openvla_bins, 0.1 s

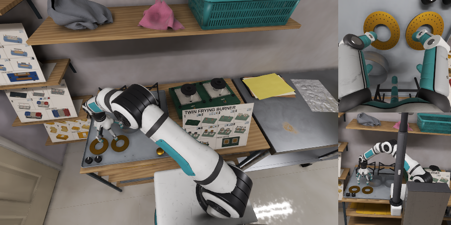R -370 117 898, 0 59 81, -69 -58 43, 126, tips 0 -71 147, 68 -22 147, 42 57 147, -42 58 147, -67 -22 147. Base. Camera 896, 0 -59 -81

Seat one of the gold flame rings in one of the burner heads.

114 139 126 128 128 128 205 128 128 128 128 128 128 128 128 128 128 128 128 128 128 128 128 128 128
